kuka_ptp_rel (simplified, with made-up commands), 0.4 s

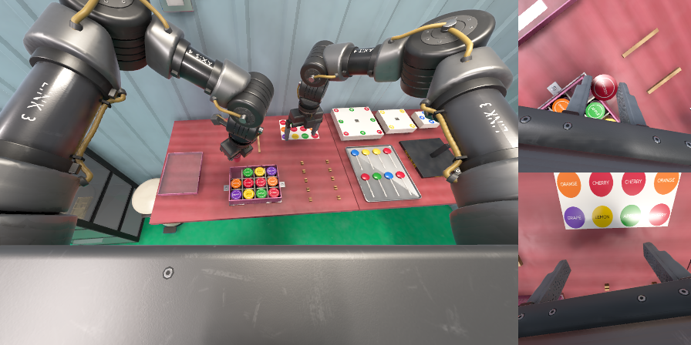R joints 97 12 -120 73 -64 15 -42, 608 -168 61, -1 0 -100, 24 -97 0, 106. L joints 106 -3 -120 107 -74 -4 62, 488 81 97, 26 23 -94, 70 -72 2, 37. Torso joints 718. Base. Head 0 60. Camera 117 -1 597, 50 0 -86, 0 -100 0

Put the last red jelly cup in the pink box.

R: PTP_REL {A1 -2.54, A2 -2.49, A3 -1.73, A4 -12.33, A5 -0.02, A6 3.92, A7 0.61}
L: PTP_REL {A1 2.53, A2 -4.39, A3 -3.90, A4 2.04, A5 4.10, A6 6.48, A7 18.69}
L: GRIP(36.2)
